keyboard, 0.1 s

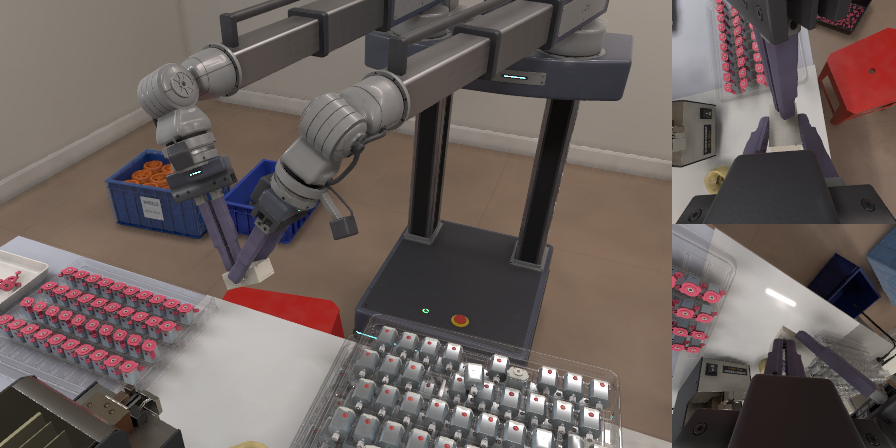R -143 475 630, 33 86 -39, 94 -31 11, 3. L -123 477 616, -50 87 3, 45 23 86, 35. Camera 1359, 0 55 83, 100 1 0

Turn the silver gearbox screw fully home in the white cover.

R> i2 e5 l2 z15 L> x35
